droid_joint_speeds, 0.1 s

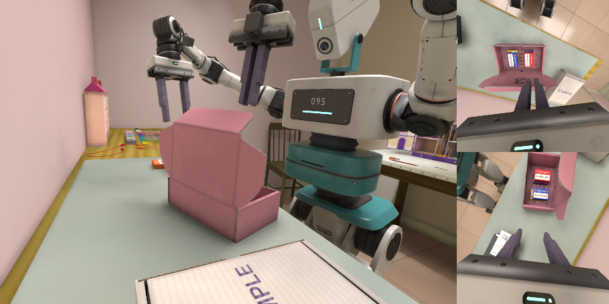R joints 120 43 -100 78 -58 98 -62, 496 -226 1018, -4 24 -97, 99 17 0, 59. L joints 129 14 -93 84 -67 101 -90, 449 43 1080, 22 9 -97, -35 94 0, 10. Torso joints 249. Base. Camera 767 433 1072, -56 -80 -21, -82 56 6

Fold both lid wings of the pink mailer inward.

[-0.11, -0.40, 0.03, -0.62, 0.07, 0.14, -0.26, 0.75, 0.40, 0.25, -0.53, 0.09, 0.39, 0.09, 1.10, 0.75, -0.008, 0.000, 0.000, 0.00]
